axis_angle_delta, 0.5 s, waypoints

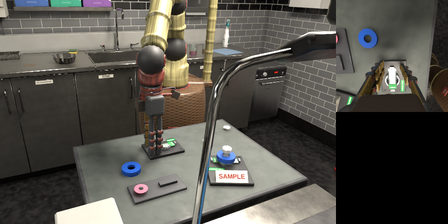R 629 -108 36, 0 0 -100, -93 -38 0, 50. Base. Camera 1378 -97 486, -91 5 -41, 4 100 3

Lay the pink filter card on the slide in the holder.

position: 0.3 0.0 1.7; rotation: -0.13 -0.68 0.72 2.1; gripper: 5.0
base: 0.0 0.0 0.0
